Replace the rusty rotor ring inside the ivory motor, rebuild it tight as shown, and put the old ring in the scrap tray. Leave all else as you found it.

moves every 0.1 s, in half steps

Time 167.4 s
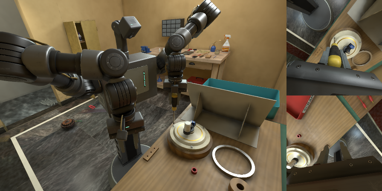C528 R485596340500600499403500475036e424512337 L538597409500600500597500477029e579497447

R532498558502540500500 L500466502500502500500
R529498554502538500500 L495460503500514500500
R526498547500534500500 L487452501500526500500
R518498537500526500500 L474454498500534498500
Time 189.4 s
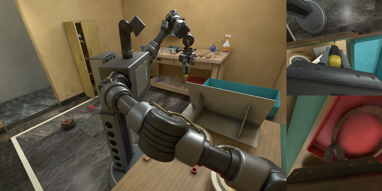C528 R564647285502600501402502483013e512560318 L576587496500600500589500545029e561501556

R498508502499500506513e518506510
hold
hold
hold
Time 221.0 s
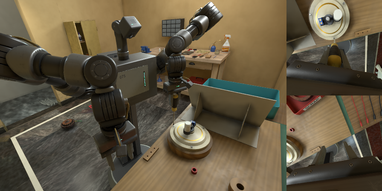C528 R479597326501600499418500443056e419512337 L538599410500600500412500452029e582501446

L496498499500368500500e494496501
L498498498500368500500
L498498498500370500500
L498500498500368500500e496498499
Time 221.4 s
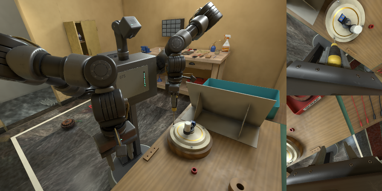C528 R479597326501600499418500443056e419512337 L537599409500600500483500402029e582501445

L500500498500368500500
L500500498500368500500
L500500498500368500500e496498499
L503502497500376500500
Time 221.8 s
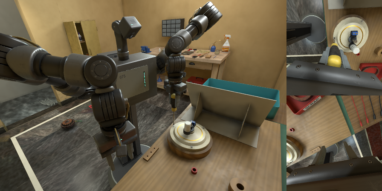C528 R479597326501600499418500443056e419512337 L537599409500600500566500425029e581500445

L502510498500418500500
L500518500500468500500
L500516502500518500500
L500508500500552500500e497502495
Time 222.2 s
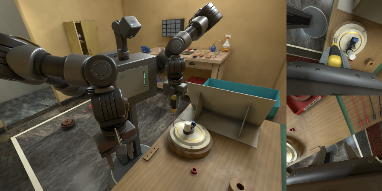C528 R479597326501600499418500443056e419512337 L537601409500600500577500436029e581501444

L500508502500586500500e499502496
L500506502500610500500e501504496
L500506502500624500500
L502506502500628500500e504506499
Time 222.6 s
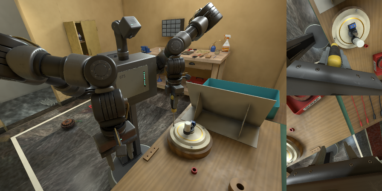C528 R479597326501600499418500443056e419512337 L537601409500600501515501401029e581502444

L502506502500628502500
L502506502500630502500e504504501
L502506500498630502500
L502506500498628502500
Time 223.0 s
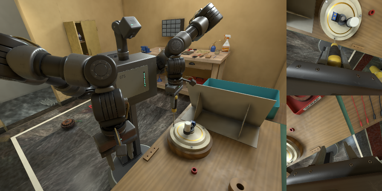C528 R479597326501600499418500443056e419512337 L538601410500600501434501425029e582502444

L502506500498628502500e507506497
L502506498500628502500
L502506498500630502500
L502506498500628502500e508508502
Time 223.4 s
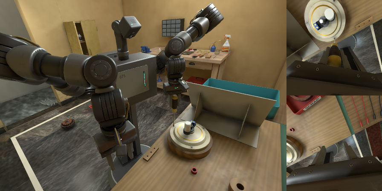C528 R479597326501600499418500443056e419512337 L538601410501600501400501500029e582503443

L502506498497628503500
L502506498499630504500e508506502
L501506496499630504500
L501506496500630502500
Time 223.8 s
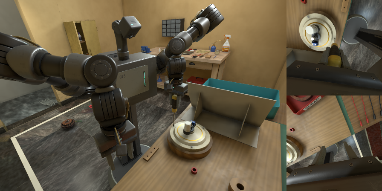C528 R479597326501600499418500443056e419512337 L539601410501600501434500575029e583503444

L499506496500628502500e507510497
L499506496500628502500
L498506498499628504500e504508499
L498506498499630504500
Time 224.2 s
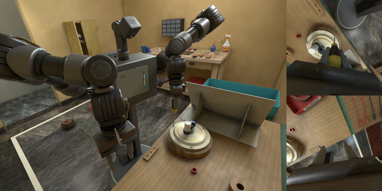C528 R479597326501600499418500443056e419512337 L539601409501600500514500599029e584504443

L498506498502630502500
L497506497502620502500e503506495
L498496498502580502500
L498488500500528502500
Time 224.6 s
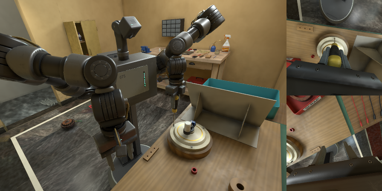C528 R479597326501600499418500443056e419512337 L539601409500600500572500570029e584504443

L500486502500460502500
L501490504500406500500
L501496504500376500500e497494505
L500500502500370500500
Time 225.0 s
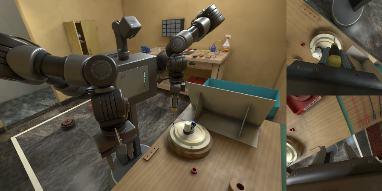C528 R479597326501600499418500443056e419512337 L539599409500600500518500598029e584504445

L500500502500368500500
L499500504500368500500e498498502
L499498504500368500500
L497498503500368500500e493494503
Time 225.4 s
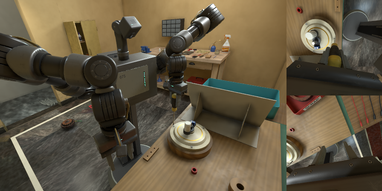C528 R479597326501600499418500443056e419512337 L539599410500600500434500575029e584503445

L497500503500368500500
L498500502500368500500e494494501
L498500502500368500500
L498500500500368500500
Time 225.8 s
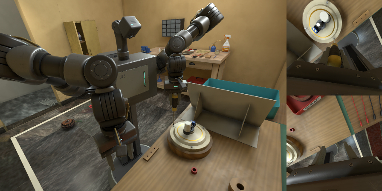C528 R479597326501600499418500443056e419512337 L538599410500600500400500495029e583502445

L496500499500368500500e494496499
L496500499500368500500
L496498499500370500500
L498498500500368500500e494496501
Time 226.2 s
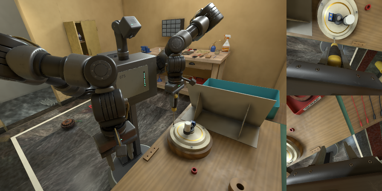C528 R479597326501600499418500443056e419512337 L537599410500600500441500419029e583502445

L498500498500368500500
L501500496500368500500
L499500496500368500500e494498499
L501498496500368500500
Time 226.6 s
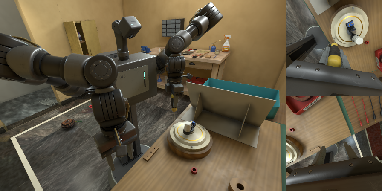C528 R479597326501600499418500443056e419512337 L537600409500600500527500404029e582501445

L500498498500368500500e494496501
L500500498500376500500
L502510500500418500500
L502520500500468500500
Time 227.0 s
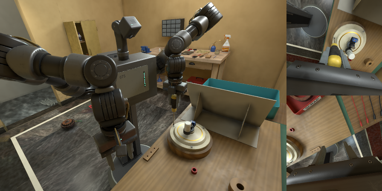C528 R479597326501600499418500443056e419512337 L538601409500600500582500443029e581501444

L500516500500518500500
L500508500500544500500e499502496
L498502500500538502500e500498502
hold
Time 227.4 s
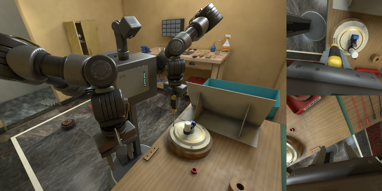C528 R479597326501600499418500443056e419512337 L538602409501600500569500427029e581502443

hold
hold
L500504500
L500506502
hold
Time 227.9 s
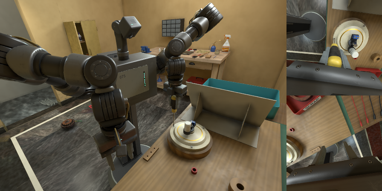C528 R479597326501600499418500443056e419512337 L538602409501600500568500427029e581502443

hold
hold
L500506500500548502500
L500506502500596500500
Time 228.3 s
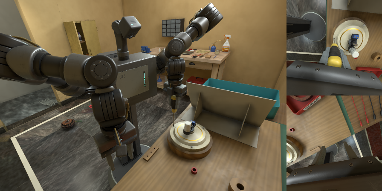C528 R479597326501600499418500443056e419512337 L538602409500600500561500421029e582502443

L500506502500624500500e505508497
L502506502500626502500
L502506502500626502500e506504501
L502506502500628502500
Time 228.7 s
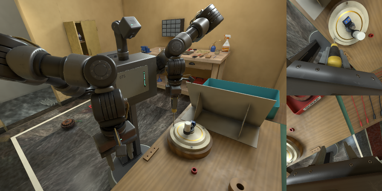C528 R479597326501600499418500443056e419512337 L538602409500600500483500402029e582503443

L502506500500628500500
L502506500500626500500e505508497
L502506500500628502500
L504506501498628502500e506504501
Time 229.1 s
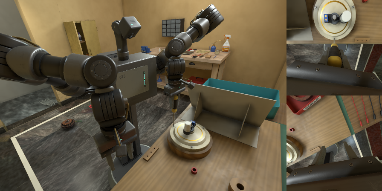C528 R479597326501600499418500443056e419512337 L538602410500600501414501449029e583504443

L504506501498628502500
L502506498498626502500
L502506498500628500500e505508497
L503506497500628502500
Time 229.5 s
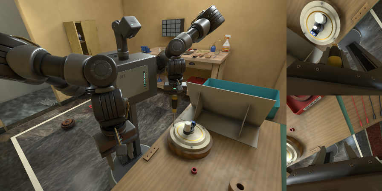C528 R479597326501600499418500443056e419512337 L538602410501600501405500532029e584504443

L502506498500628502500e504506499
L502506498498628502500
L500506498498628502500e505506497
L501506496500626502500
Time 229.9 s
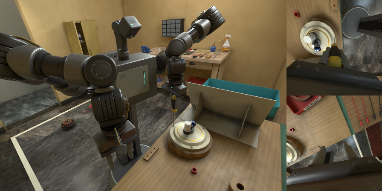C528 R479597326501600499418500443056e419512337 L539602410501600500462500593029e584505443

L499506496500626502500e503506497
L499506496500628502500
L498506498500628502500
L498504498500620502500e505506497
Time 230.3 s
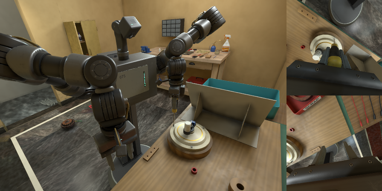C528 R479597326501600499418500443056e419512337 L539602409501600500545499590029e585506442

L498496500500580502500
L500486500500528502500
L500486500500458502500
L502492502500404500500e500494510
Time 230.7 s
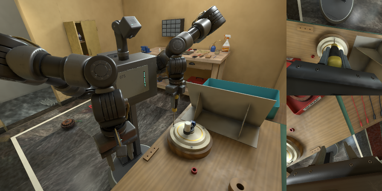C528 R479597326501600499418500443056e419512337 L539601409500600500565500576029e585505443

L502498502500374500500e497496505
L502498502500368500500
L500500502500368500500
L500500502500370500500e496496501
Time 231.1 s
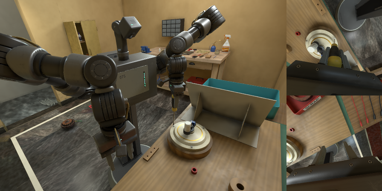C528 R479597326501600499418500443056e419512337 L539600409500600500484500599029e585505444

L500500502500368500500
L497498503498368500500
L497500503500368500500e496496501
L498500502500370500500
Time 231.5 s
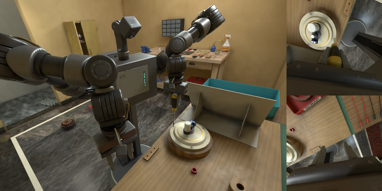C528 R479597326501600499418500443056e419512337 L538600410500600500413500549029e585504444

L498500500500368500500
L498498500500368500500e494496501
L498500500500368500500
L498498500500368500500
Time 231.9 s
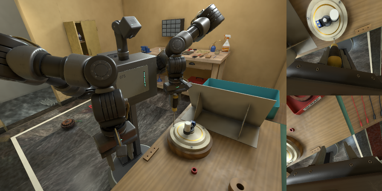C528 R479597326501600499418500443056e419512337 L538600410500600500407500463029e584503444

L498500500500368500500e494496499
L498500500500368500500
L498500500500368500500
L498500500500368500500e494496501
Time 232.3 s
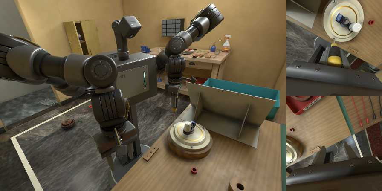C528 R479597326501600499418500443056e419512337 L538600409500600500472500404029e583503444

L500500498502368500500
L500498498502368500500
L500498498500368500500e498496502
L500502498500376500500
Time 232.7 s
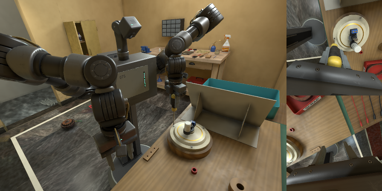C528 R479597326501600499418500443056e419512337 L538600409500600500557500418029e582502444

L500510498500418500500
L500518500500468500500
L502516500500518500500
L500508502500552500500e501502496
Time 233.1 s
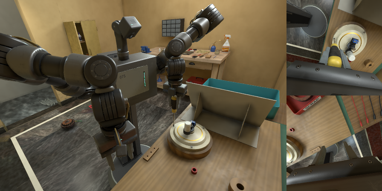C528 R479597326501600499418500443056e419512337 L538602409500600500580500440029e582503443

L500506502500586502500e500502498
L500506502500612500500
L500506502500624500500
L502506502500628500500e504508499
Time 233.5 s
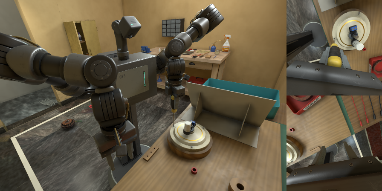C528 R479597326501600499418500443056e419512337 L537602409500600500525500403029e583503442

L502506502500628500500
L502506502500628500500e504506499
L502506502500630500500
L504506501500630502500e504504499
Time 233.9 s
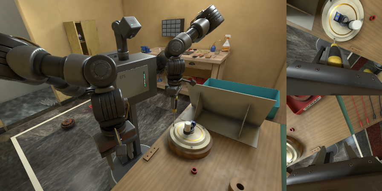C528 R479597326501600499418500443056e419512337 L538602410500600500443501418029e583504442

L504506501500630502500
L504506501500628502500
L502506500498628500500e505508497
L502506498498628500500
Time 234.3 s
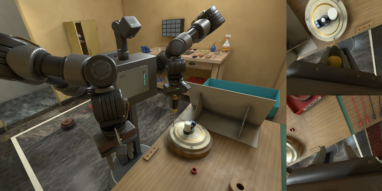C528 R479597326501600499418500443056e419512337 L538602410500600501401500489029e584505442

L502506498500628502500e502506498
L503506497500628502500
L503506497500628502500
L500506498498628502500e505508497
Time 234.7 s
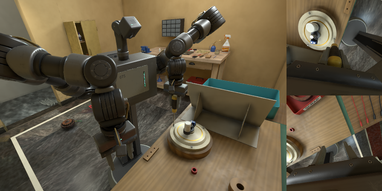C528 R479597326501600499418500443056e419512337 L539602410501600501426500568029e585506442

L500506498498630502500
L500506498500630502500e504506499
L499506496500628502500
L499506496500628502500e505506497
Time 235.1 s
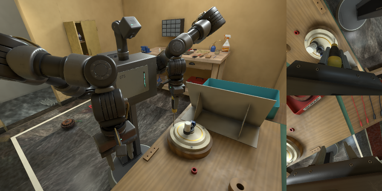C528 R479597326501600499418500443056e419512337 L539602409501600500504500600029e585506442

L498506498500628502500
L498506498500620502500
L498506498500580502500
L500506498500536502500e502502498
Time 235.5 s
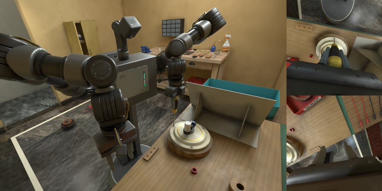C528 R479597326501600499418500443056e419512337 L539602409501600500570499571029e585507441

L500506500500510502500
hold
hold
L500496500
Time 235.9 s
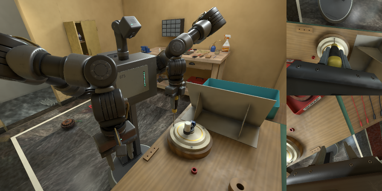C528 R479597326501600499418500443056e419512337 L539602409501600500573499568029e585506442

L500486500500492502500
L500486500500452502500
L502492502500404500500e498494508
L501498504500376500500e497494505
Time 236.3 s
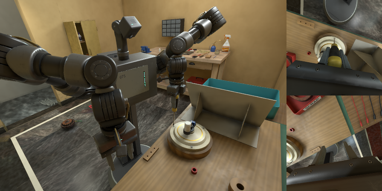C528 R479597326501600499418500443056e419512337 L539601409500600500549500587029e586506443

L500498502500368500500
L500498502500368500500
L500500502500368500500e498498502
L499500504500368500500
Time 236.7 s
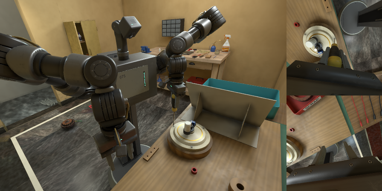C528 R479597326501600499418500443056e419512337 L539601409500600500463500593029e585505444

L497500503500368500500e495494503
L497500503500368500500
L498500502500368500500
L498500500500368500500e494494501
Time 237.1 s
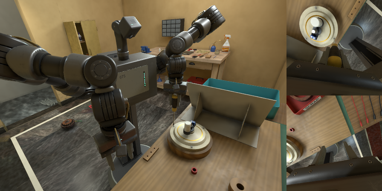C528 R479597326501600499418500443056e419512337 L538601410500600500404500529029e585505444

L498500500500368500500
L498498500500368500500
L496498499500366500500e494496501
L498498500500368500500
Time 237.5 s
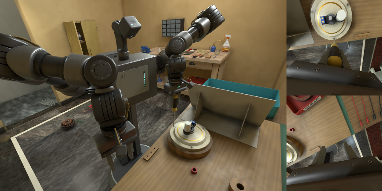C528 R479597326501600499418500443056e419512337 L538601410500600500418500443029e584504444

L498500500500368498500
L498500498500368500500e494496499
L498500498500368500500
L500498498500368500500
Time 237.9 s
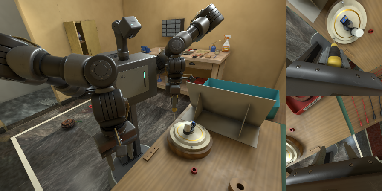C528 R479597326501600499418500443056e419512337 L538601409500600500494500400029e583503444

L500500498500368500500e498498500
L500500498500368500500
L500502498500376500500
L500510498500418500500e501504494
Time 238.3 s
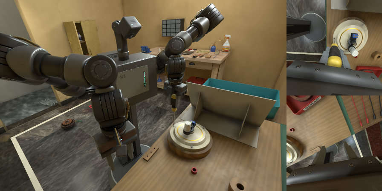C528 R479597326501600499418500443056e419512337 L538601409500600500573500431029e583503444

L502518500500468500500e500506490
L500516500500518500500e502506492
L500508502500552500500e503506497
L500508502500586500500e503506497
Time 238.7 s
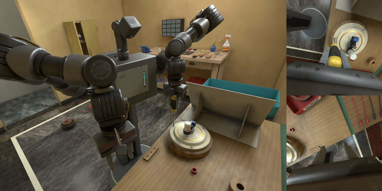C528 R479597326501600499418500443056e419512337 L538602409501600500573499431029e582504442

L502506502502610502500e505506497
L502506502502624502500
L502506502500626500500
L499506504500628500500e501506496
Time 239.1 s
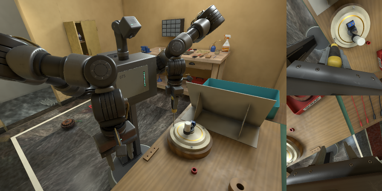C528 R479597326501600499418500443056e419512337 L538602409500600500504500400029e584505442

L502506502500628500500
L502506502500630500500
L503506503500628500500e505506497
L503506503500628502500
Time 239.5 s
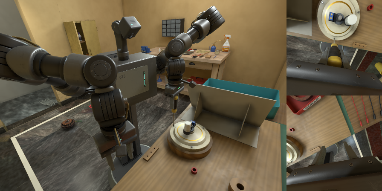C528 R479597326501600499418500443056e419512337 L538603410500600501426501432029e584505442

L504506501500626502500e504504499
L504506501500628500500
L502506498498628500500
L502506498498630500500e504508499
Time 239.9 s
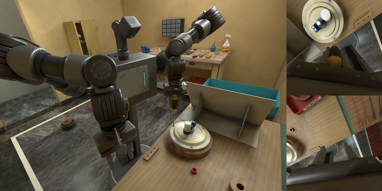C528 R479597326501600499418500443056e419512337 L538603410501600501401500511029e585506442

L504506499500628502500
L505506497500628502500e506506499
L503506497500628502500
L501506496500628502500
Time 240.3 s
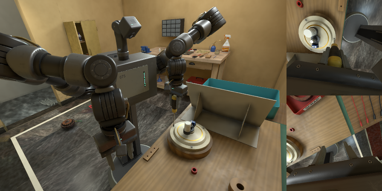C528 R479597326501600499418500443056e419512337 L539603410500600501443500582029e585506442

L501506496500630502500e505508497
L500506498500628502500
L500506498500628502500
L498506498500628502500e503506497
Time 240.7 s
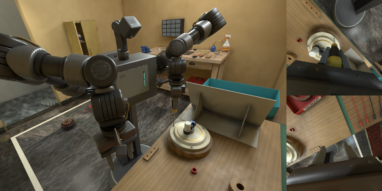C528 R479597326501600499418500443056e419512337 L539603409501600500525499597029e586507441

L498504498500620502500
L498496498500580502500
L500486500500528502500
L500486500500458502500
